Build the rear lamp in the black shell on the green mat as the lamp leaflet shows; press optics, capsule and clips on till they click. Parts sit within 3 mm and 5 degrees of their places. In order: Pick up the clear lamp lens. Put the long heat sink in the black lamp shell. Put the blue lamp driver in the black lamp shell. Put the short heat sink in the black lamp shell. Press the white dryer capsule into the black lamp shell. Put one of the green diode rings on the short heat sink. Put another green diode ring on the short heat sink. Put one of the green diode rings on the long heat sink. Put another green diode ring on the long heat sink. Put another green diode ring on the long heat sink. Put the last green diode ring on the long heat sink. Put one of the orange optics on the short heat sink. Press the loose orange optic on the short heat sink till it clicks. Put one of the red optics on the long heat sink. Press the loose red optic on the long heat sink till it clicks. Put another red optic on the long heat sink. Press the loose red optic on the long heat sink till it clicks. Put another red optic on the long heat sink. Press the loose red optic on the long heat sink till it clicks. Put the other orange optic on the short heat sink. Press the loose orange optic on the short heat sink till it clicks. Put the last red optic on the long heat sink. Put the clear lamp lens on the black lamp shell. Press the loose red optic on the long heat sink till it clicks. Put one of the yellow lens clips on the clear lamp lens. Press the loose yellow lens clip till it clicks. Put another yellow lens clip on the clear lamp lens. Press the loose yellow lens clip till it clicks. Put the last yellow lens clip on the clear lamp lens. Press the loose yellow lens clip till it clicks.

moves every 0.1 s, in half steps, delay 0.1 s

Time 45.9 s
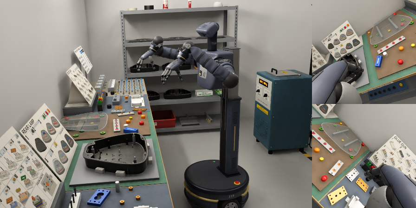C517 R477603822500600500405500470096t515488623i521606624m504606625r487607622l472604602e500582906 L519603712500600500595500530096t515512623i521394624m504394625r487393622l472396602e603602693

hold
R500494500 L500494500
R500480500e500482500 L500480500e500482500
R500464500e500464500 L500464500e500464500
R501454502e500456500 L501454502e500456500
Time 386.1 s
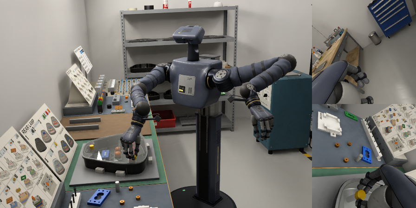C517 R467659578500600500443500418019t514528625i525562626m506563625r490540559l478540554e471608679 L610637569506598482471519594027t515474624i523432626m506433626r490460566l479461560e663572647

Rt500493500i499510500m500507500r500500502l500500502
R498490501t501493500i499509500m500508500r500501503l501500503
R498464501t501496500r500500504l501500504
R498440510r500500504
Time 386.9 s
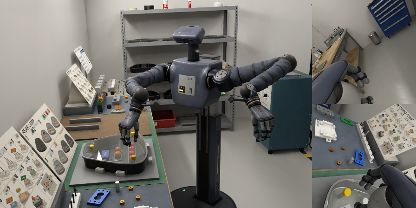C517 R464642588499600500443499418034t515522624i524572626m506571625r490540566l479539559e457599687 L610637568506598482471519594027t515474624i523432626m506433626r490460566l479461560e663572647

R462482602e412490582
R463490604
R464494605
R464494605
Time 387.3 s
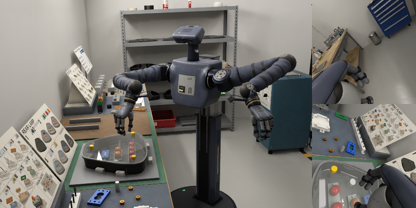C517 R456639610499600499443499418035t515522624i524572626m506571625r490540566l479539559e439598705 L610637568506598482471519594027t515474624i523432626m506433626r490460566l479461560e663572647

R463492604
R461494605e453494596
R461494605
R463492604
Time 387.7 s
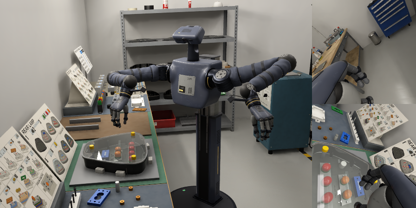C517 R447636635499600499443499418035t515522624i524572626m506571625r490540566l479539559e429598726 L610637569506598482471519594027t515474624i523432626m506433626r490460566l479461560e663572647

R463494604
R463494604
R463492604
R463492604e498492613
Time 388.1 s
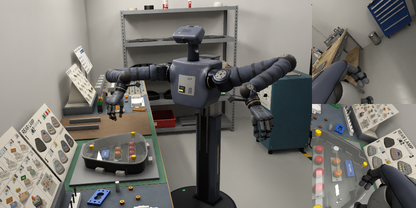C517 R440635654500600499443499418035t515522624i524572626m506571625r490540566l479539559e425599750 L610637568506598482471519594027t515474624i523432626m506433626r490460566l479461560e663572647

R463492604
R464492602
R463492601
R466492595
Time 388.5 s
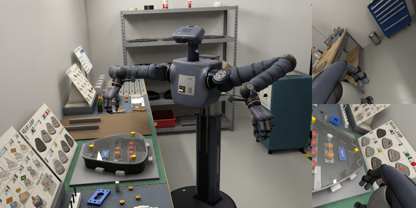C517 R430633679500600500443499418035t515522624i524572626m506571625r490540566l479539559e428598775 L610637569506598482471519594027t515474624i523432626m506433626r490460566l479461560e663572647

R470494584
R475494569
R481496551
R488496532
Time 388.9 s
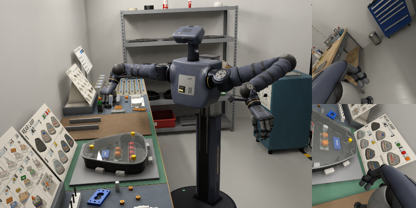C517 R426632692500600500443500418035t515522624i524572626m506571625r490540566l479539559e435597792 L610637569506598482471519594027t515474624i523432626m506433626r490460566l479461560e663572647

R495498512
hold
hold
hold
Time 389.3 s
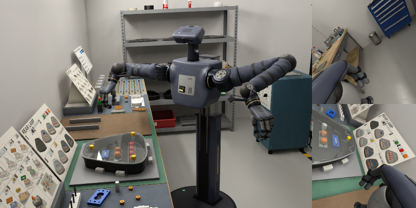C517 R425632694500600500443500418035t515522624i524572626m506571625r490540566l479539559e436597794 L610637568506598482471519594027t515474624i523432626m506433626r490460566l479461560e663572647

hold
hold
hold
hold
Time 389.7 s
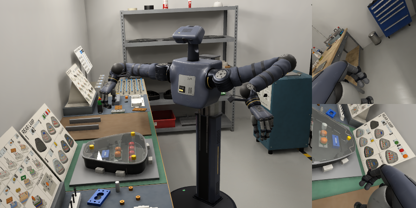C517 R425632694500600500443500418035t515522624i524572626m506571625r490540566l479539559e436597793 L610637569506598482471519594027t515474624i523432626m506433626r490460566l479461560e663572647

hold
hold
hold
hold
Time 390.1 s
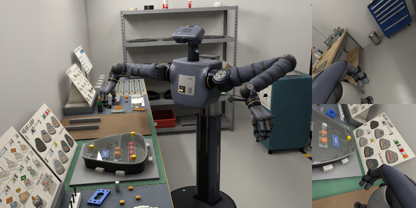C517 R425632694500600500443500418035t515522624i524572626m506571625r490540566l479539559e436597793 L610637569506598482471519594027t515474624i523432626m506433626r490460566l479461560e663572647

done
